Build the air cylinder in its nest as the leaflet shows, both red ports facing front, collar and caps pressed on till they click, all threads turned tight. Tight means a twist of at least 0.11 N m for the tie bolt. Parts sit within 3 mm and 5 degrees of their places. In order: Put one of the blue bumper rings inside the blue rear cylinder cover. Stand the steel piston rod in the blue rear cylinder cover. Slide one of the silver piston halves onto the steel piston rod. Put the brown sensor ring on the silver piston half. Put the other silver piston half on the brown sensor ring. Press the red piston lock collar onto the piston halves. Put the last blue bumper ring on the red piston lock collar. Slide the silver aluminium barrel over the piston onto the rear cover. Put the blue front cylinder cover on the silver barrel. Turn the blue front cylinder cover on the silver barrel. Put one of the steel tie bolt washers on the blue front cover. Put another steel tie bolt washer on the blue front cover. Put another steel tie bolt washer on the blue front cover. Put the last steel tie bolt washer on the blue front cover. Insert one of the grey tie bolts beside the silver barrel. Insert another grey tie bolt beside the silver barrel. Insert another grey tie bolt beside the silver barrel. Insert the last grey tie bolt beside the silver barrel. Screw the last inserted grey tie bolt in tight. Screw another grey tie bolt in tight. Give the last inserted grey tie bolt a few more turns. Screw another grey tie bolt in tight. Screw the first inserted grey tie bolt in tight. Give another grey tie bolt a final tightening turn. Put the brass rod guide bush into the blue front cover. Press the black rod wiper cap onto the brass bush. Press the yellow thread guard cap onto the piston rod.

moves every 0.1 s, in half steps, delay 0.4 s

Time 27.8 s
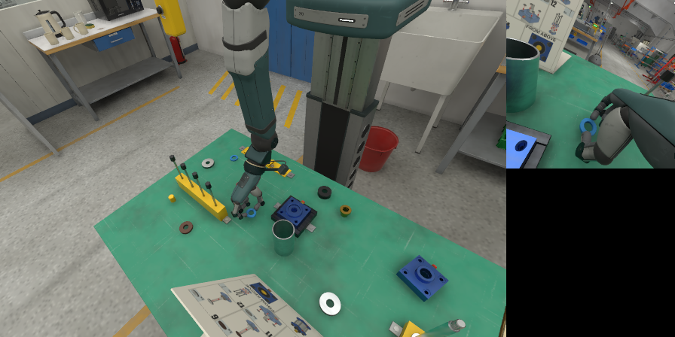C546 R485659351513597479416500446015t517525607i517567608m506544565e498520378

R594486485500478498500
R578492489500482498500
R556494493500486498500
R530496494
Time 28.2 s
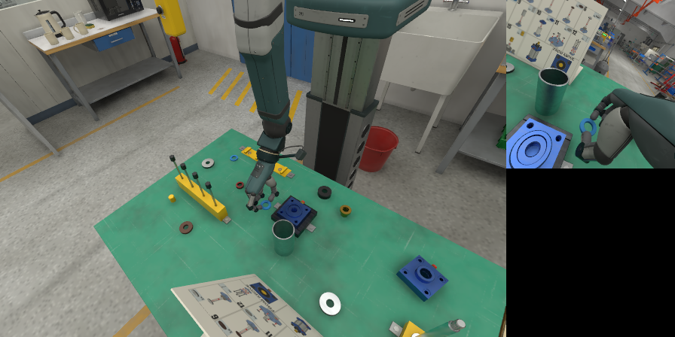C546 R496649350515597481422500438015t517525607i517567608m506544565e506510373

hold
hold
hold
hold
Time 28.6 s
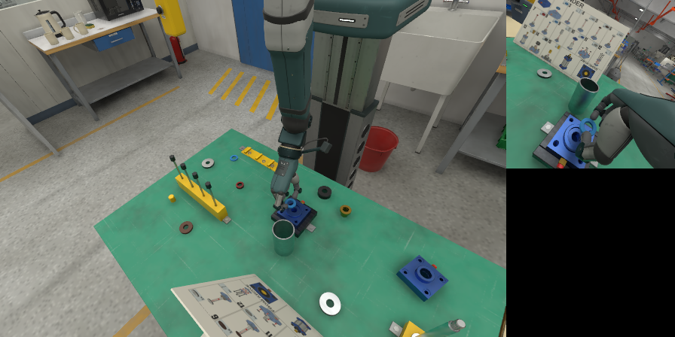C546 R515646347518597484433500426015t517525607i517567608m506544565e516508367

R502520502
R504540504
R502540504
R500530502
R500516502
